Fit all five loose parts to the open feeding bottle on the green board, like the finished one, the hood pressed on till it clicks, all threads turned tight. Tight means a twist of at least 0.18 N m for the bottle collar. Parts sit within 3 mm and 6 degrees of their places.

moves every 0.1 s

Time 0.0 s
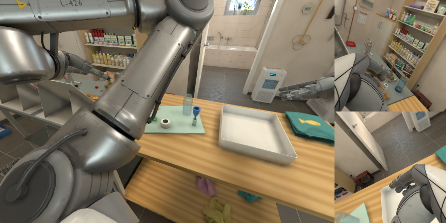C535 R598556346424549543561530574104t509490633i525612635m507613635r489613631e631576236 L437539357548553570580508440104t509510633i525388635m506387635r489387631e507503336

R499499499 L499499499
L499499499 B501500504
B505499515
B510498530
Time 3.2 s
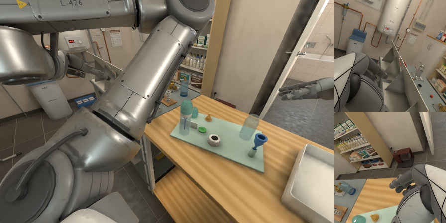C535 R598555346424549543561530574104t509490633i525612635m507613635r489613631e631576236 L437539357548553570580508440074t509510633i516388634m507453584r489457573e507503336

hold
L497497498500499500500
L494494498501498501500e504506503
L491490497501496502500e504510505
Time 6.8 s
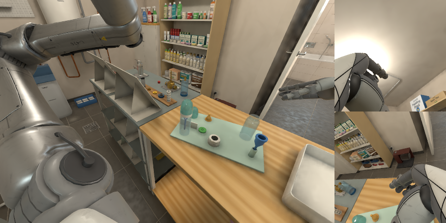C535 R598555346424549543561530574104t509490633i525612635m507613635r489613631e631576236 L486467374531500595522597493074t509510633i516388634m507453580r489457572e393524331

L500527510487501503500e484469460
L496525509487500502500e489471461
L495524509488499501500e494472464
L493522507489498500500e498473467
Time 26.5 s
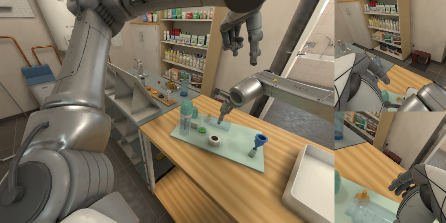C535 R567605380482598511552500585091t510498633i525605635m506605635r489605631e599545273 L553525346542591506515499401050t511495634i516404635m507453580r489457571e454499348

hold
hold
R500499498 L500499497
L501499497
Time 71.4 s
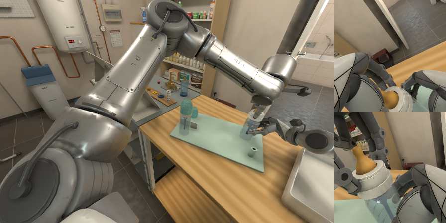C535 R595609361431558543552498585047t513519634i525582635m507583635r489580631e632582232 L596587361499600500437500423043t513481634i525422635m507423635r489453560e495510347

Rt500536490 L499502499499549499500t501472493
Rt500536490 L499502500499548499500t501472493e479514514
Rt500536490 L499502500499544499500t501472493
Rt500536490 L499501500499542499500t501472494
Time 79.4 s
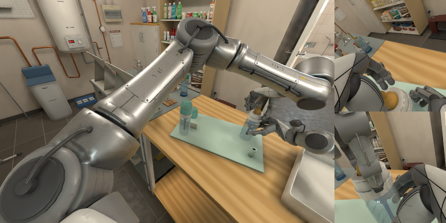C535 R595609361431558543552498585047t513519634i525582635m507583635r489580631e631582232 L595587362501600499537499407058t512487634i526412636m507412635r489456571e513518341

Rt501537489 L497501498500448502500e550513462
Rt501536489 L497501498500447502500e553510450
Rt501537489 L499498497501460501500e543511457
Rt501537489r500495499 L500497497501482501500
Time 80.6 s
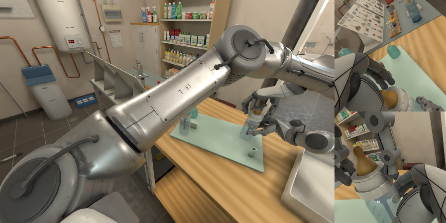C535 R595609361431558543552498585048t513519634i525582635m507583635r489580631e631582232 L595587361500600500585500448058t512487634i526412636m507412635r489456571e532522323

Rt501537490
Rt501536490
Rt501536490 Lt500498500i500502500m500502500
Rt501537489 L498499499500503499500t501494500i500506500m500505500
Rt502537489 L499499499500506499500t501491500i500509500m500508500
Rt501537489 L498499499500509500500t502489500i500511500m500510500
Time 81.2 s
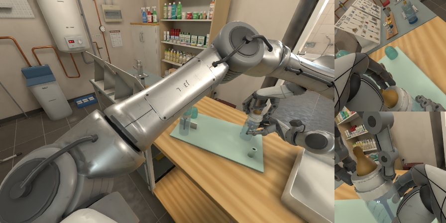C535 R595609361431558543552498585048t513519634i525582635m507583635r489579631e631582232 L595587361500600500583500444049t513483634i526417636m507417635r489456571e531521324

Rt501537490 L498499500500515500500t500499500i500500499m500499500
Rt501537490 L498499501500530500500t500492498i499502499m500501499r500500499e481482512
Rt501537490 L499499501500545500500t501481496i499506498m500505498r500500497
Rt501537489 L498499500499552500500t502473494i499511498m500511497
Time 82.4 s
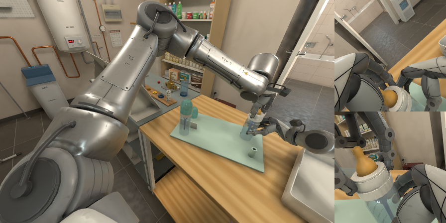C535 R595609361431558543552498585047t513519634i525582635m507583635r489579631e632582231 L595587360499600501411500454043t514480634i526421635m506420635r489455562e488510350

Rt502537490 L499500500498543499500t502472493i498513497r500499498
Rt502537490 L499500500499541499500t502472493r500499499e493530516
Rt502537489 L500500499499541500500t502472493e498551521
Rt502537489 L499499499499539500500t502472493e504561520
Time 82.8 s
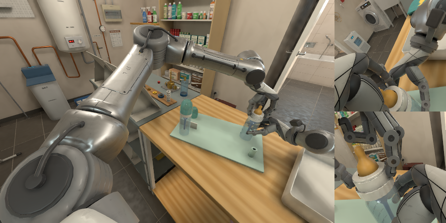C535 R595609361431558543552498585047t513519634i525582635m507583635r489579631e632582232 L596587360500600501401500513043t514480634i526421635m506420635r489454560e484522357

Rt502537489 L498500500498526500500t502472493
Rt502537490 Lt502472493
Rt502537490 L500499499499502500500t502472493
Rt502537490 L500499499500500500500t501472493
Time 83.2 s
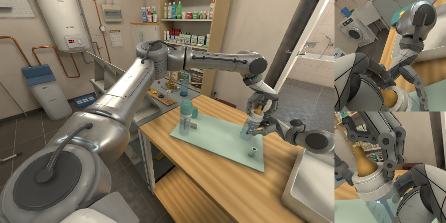C535 R595609360431558543552498585047t513519634i525582635m507583635r489579631e631582231 L595587360500600499404501528043t514480634i526421635m506420635r489454560e484532359

Rt502537489 Lt501472493m501512496
Rt502537489m500487496 Lt501472493
Rt502537489r501497500 Lt501472493
Rt502537490 Lt501472493
Rt502537490 Lt501472493
Rt502537490 Lt501472493
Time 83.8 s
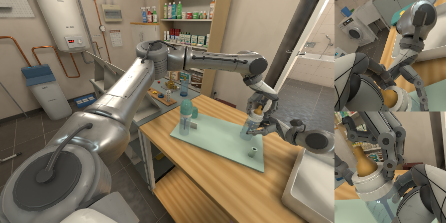C535 R595609360431558543552498585047t513519634i525582635m507583635r490580631e631582231 L595587360500600500404500528043t514480634i526422635m507420635r489454560e484532359

Rt502537490 Lt501472493
Rt502537490 Lt501472493
Rt502537490 Lt501472493
Rt502537490 Lt501472493
Rt502537490 L500499499500499500500t500486498i499507499m500506499
Rt502537490 L500499499500496500500t500499500i500501500m500501500
Rt502537490 L500499500500493500500t500501500i500499500m500499500
Rt502537490 L499499500500490500500i500499500
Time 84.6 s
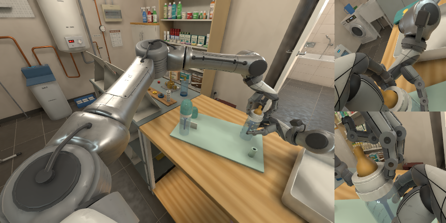C535 R595609360431558543552498585047t513519634i525582635m507583635r490580631e631582231 L596587360500600500403500523046t513482634i526421635m507419635r489454560e484531359

Rt502537489 L499499500500481500500t500499500i500498500m500499500
Rt502537490 L499499499501467501500t500500499m500498500
Rt502537490 L499499499501457501500t499504500i500495500m500495500
Rt502537490 L500499498500452500500t499506500i499493500m500493500r500502505
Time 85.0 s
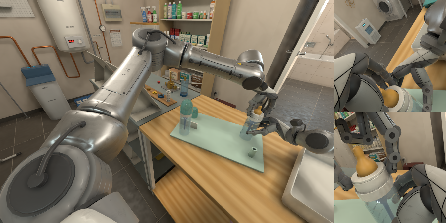C535 R595609360431558543552498585047t513518634i525582635m507583635r490580631e632582231 L595587361499600500402499479050t513483634i526418636m507417635r489454560e483523357

Rt502537490 L500500499501450499500t499504500r500501506
Rt502537490 L500500500501449500500t500501500m500498500r500501506
Rt502537490 L500500500501448500500i500499500r500501506
Rt502537490 L500499500501447501500e544493479
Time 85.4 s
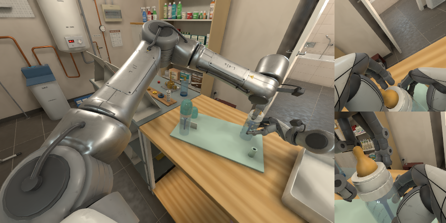C535 R595609360431558543552498585047t513518634i525582635m508583635r490580631e631582231 L596587361501600499443499418059t512487634i525412636m507412635r489455568e492519353

Rt502537490 L499499500501447501500r500501504
Rt502537490 L499499499501447502500
Rt503537490 L498500499501447502500e551505470
Rt503537490 L499499498501447502500
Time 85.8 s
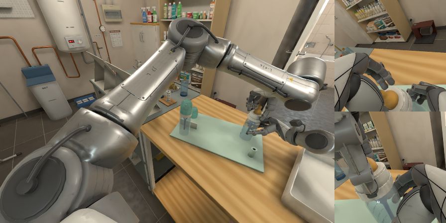C535 R595609361431558543552498585047t513518634i525582635m508583635r490580631e631582232 L595588361501600499518499402058t512487634i525412636m507412635r489456571e511518342

Rt503537490m499488497 L498499498501447502500e550515466
Rt503537490 L497501498500447502500e552512457
Rt503537490 L498500498500452502500e548511451
Rt503537490r500496500 L499497497501471501500
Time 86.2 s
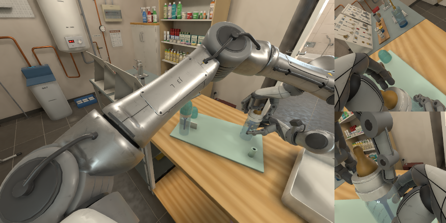C535 R595609361431558543552498585047t513518634i525582635m507583635r490580631e631582232 L595588362501600499581499441058t512487634i525412636m507412635r489456571e530521326

Rt503537490 L499497497
Rt503537490
Rt503537489r500495499
Rt503537490
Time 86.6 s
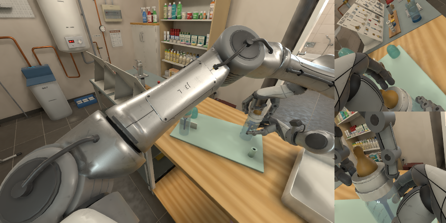C535 R595609361431558543552498585047t513518634i525582635m507583635r489580631e631582232 L595587361500600500585500448058t512487634i525412636m507412635r489456571e532522323

Rt503537490
Rt503537490 L498500499
Rt503537490
Rt503537490 L498500500
Rt503537490
Rt503537490
Rt503537490
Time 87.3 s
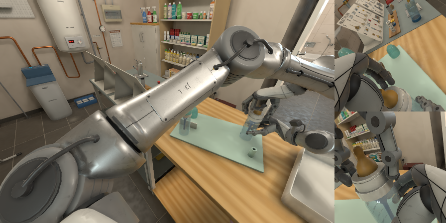C535 R595609361431558543552498585047t513518634i525582635m507583635r489579631e631582232 L595588361500600500585500448058t512487634i525412636m507412635r489456571e532522324

Rt503537490 L498499500500501500500t501496500i500504500m500504500
Rt503537490 L498499500500504500500t501493500i500507500m500507500
Rt503537490 L498499500500507500500t502490500i500510500m500510500
Rt503537490 L497499500500510500500t502489500i500511500m500510500
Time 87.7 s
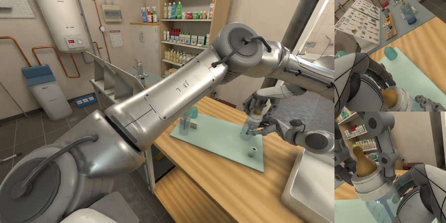C535 R595609361431558543552498585048t513518634i525581635m507583635r489579631e631582232 L595588361499600500581501442046t513482634i526420636m507419635r489456571e531521324

Rt503537490 L498499500499522499500t500497500i500500499m499500500r500500499e486485508
Rt503537490 L498499501499539499500t501486497i499502499m499503498r500500497
Rt503537490 L498499500500550499500t502475494i499507498m499508496
Rt503537490 L498499500500553499500t502473493i499510498m500510496r500500497
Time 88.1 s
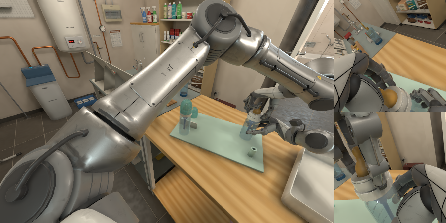C535 R595609361431558543552498585048t513518634i525582635m507583635r489579631e631582232 L595587361500600500535500406044t514479634i525420635m506419635r489456569e520512331

Rt503537490r500496499 L498499500500553499500t502472493i499514497m500514496r500500497e458486527
Rt503537490 L499499500499553499500t502473493m500515496r500500497
Rt503537490 L499499500499553499500t502473493r500499497
Rt503537490 L498499500499553499500t502472493r500499497e456507529
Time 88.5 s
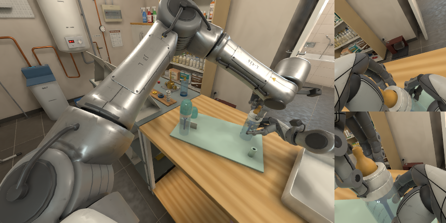C535 R595609361431558543552498585047t513519634i525582635m507583635r489579631e631582232 L595588361499600500459500409043t514480634i526421635m507420635r489456565e501508342

Rt503537490 L498499500499553499500t502472493m500513497r500499497
Rt503537490r500497500 L499500500499553499500t502472493r500499497e465513522
Rt503537489 L498499500499550499500t502472493r500499497
Rt503537489 L498499500498545499500t502472493
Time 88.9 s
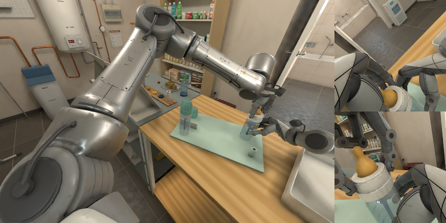C535 R595609361431558543552498585047t513518634i525582635m507583635r489580631e631582232 L595588360499600501408499461043t514479634i526421635m507420635r489454561e487511351

Rt503537490r500496500 L499500500498542499500t502472493r500499498
Rt503537490 L500500499499541499500t502472493e496540518
Rt503537489 L500499499499541499500t501472493e501561522
Rt503537490 L498499500498533500500t501472493e507556516
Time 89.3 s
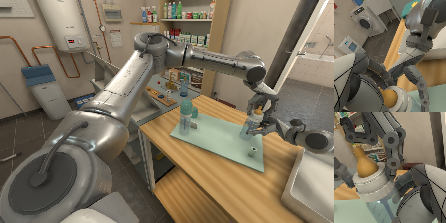C535 R595609361431558543552498585047t513519634i525582635m507583635r489579631e631582231 L595588360500600501402500520043t514480634i526421635m507420635r489454560e484526358

Rt503537490r501495499 L498499500498517500500t501472493m500513496
Rt503537490 Lt501472493
Rt503537490 Lt501472493
Rt503537490r500496499 Lt501472493
Rt503537490 L499499500500500500500t501472493
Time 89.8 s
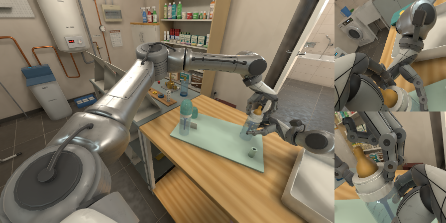C535 R595609360431558543552498585047t513518634i525581635m507583635r489579631e631582231 L595588360500600500404500528043t514480634i526421635m507420635r489454560e484533360

Rt503537490 Lt501479495i498509498m500510497
Rt503537490 L499499499500498500500t500493499i499503499m500504499
Rt503537490 L500499499500495500500t500501500i500499500m500499500
Rt503537490 L500499499500491500500
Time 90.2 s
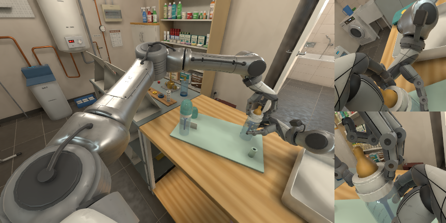C535 R595609360431558543552498585047t513518634i525582635m507583635r489579631e631582231 L595588360501600500403501525045t513481634i526420635m507420635r489454560e484533360

Rt503537490 L499499499500486501500i500499500m500499500
Rt503537490 L499499500500473501500t500500499i500499500m500499500
Rt503537490 L500499500501461500500t500502500i500497500m500497500
Rt503537490 L499499499501454500500t499506500i500493500m500493500r500501503
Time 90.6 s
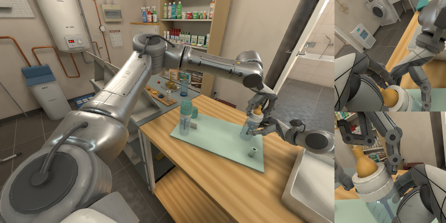C535 R595609360431558543552498585047t513518634i525582635m507583635r489579631e631582231 L595588361499600500401499487049t513483634i526418635m507418635r489454560e482526358

Rt503537489 L499500498500452500500t499506500i500493500m500494500r500501506e515486491
Rt503537489 L500500499501450500500t499503500i500496500r500501506
Rt503537489 L500500500501448500500r500501506
Rt503537490 L500499500501447500500t500499500r500501505e541493482
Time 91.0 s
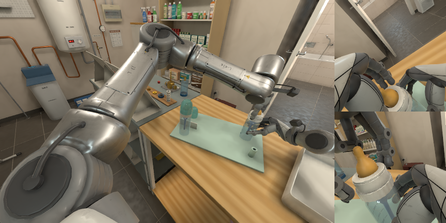C535 R595609361431558543552498585047t513518634i525582635m507583635r489579631e631582232 L595588361500600499435499424060t512488634i526412635m507412635r489455566e490520354

Rt503537490 L500499500501447501500r500501505
Rt503537490 L499499499501447502500t500499500e550497473
Rt503537490 L499500499501447502500
Rt503537490 L499499499501447502500
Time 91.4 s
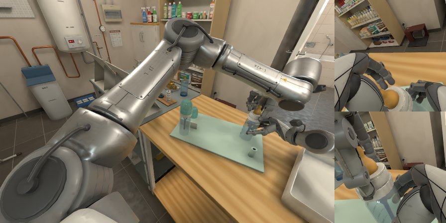C535 R595609361431558543552498585047t513518634i525582635m507583635r489579631e631582232 L595588361501600499498499400059t512487634i526412635m507412635r489456571e508519344

Rt503537490 L498499498501447502500e549514469
Rt503537490 L497500498501447502500e550510461
Rt503537490 L497500498500448502500e553508452
Rt503537489 L499498497500461501500e541509458
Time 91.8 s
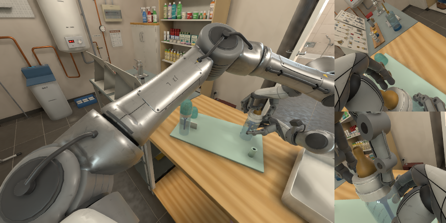C535 R595609361431558543552498585047t513518634i525582635m507583635r489579631e631582232 L594588361500600499576499435059t512487634i526412635m507412635r489456571e527521329

Rt503537489 L500497497500482501500
Rt503537490 L498499499500496501500
Rt503537490
Rt503537490
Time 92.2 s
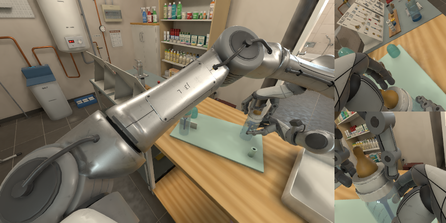C535 R595609361431558543552498585047t513518634i525582635m507583635r489579631e631582232 L595588361500600499586500448058t513486634i526412635m507412635r489456571e532522324

Rt503537490
Rt503537490 Lt500498500i499502500m500502500
Rt503537490 L498499499500503500500t501495500i499506500m500505500e502500497
Rt503537490 L499499500500506500500t501491500i500509500m500508500e500496496
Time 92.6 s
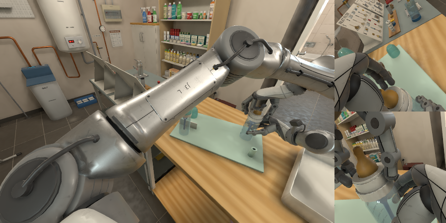C535 R595609361431558543552498585047t513518634i525582635m507583635r489579631e631582232 L595588361500600500585500447055t513485634i525414635m507414635r489456571e532522323

Rt503537490 L499499500500509500500t502489500i500511500m500510500e498493497
Rt503537489 L498500500500515500500t500501500i500511500m500511500
Rt503537490 L498500500500532499500t500493499i499501500m500502499
Rt503537490 L498500501500548499500t502478495i499506498m500507497r500500497
